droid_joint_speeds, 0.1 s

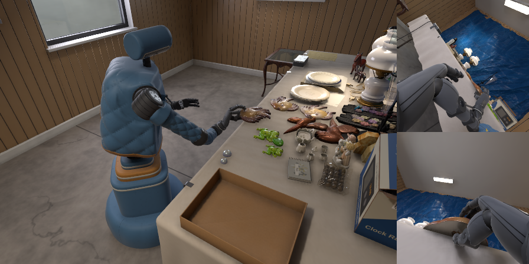R joints 59 -2 -90 51 -85 -97 119, 662 -5 752, 97 -20 12, -12 2 99, 43, tips 18 18 124, 26 77 125, 6 78 125, -13 40 66. L joints -16 65 -30 109 45 55 83, 387 274 701, 33 -93 18, -93 -35 -9, 96, tips 17 13 122, 29 -106 123, 6 -107 125, -18 -107 121. Torso joints 164. Camera 159 -1148 1455, 16 81 -56, 98 -21 -3

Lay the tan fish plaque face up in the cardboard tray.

[0.00, 0.00, 0.00, 0.00, 0.00, 0.00, 0.00, 0.60, -0.004, 0.058, -0.002, -0.003, -0.044, 0.000, 0.000, -0.060, -0.001, 0.000, 0.000, 0.000, 0.00, 0.00, 0.00, 0.00, 0.00, 0.00, 0.00, 0.00, 0.000, 0.000, 0.000, 0.000, 0.000, 0.000, 0.000, 0.000, 0.000, 0.000, 0.000, 0.000, 0.000]
